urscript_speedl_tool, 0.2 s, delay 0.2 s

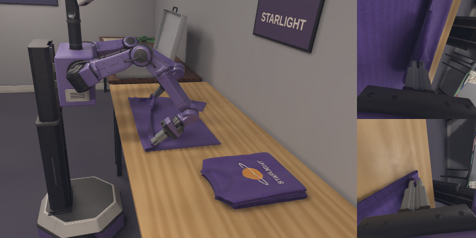R -70 651 1143, -75 63 -21, -60 -78 -17, 4. L -106 621 1652, -63 75 -19, -72 -66 -21, 3. Base. Camera 1494, 3 42 91, 100 -6 0

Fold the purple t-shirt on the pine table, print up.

speedl(in_tool([-0.001, -0.011, 0.005, -0.08, -0.01, -0.01]), a=5) # right
rq_move(244) # right
speedl(in_tool([0.004, -0.046, 0.039, 0.00, 0.00, 0.00]), a=5) # left
rq_move(245) # left
set_base([0.000, 0.000, 0.00])
